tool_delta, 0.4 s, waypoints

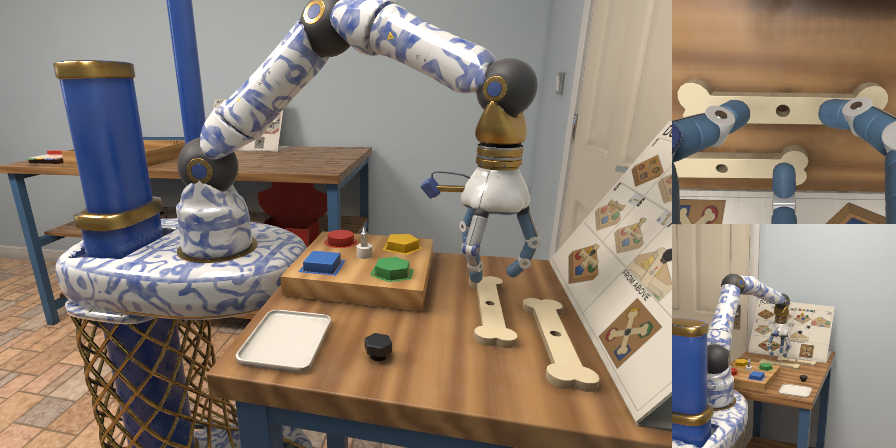R 219 263 591, -1 100 0, 68 1 73, 54, tips 0 -35 147, 30 18 147, -30 18 147. Base. Camera 336, -1 31 95, 100 2 0

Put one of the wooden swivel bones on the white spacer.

R498501557499499501501t500500500i501500500m500500500 B500500500
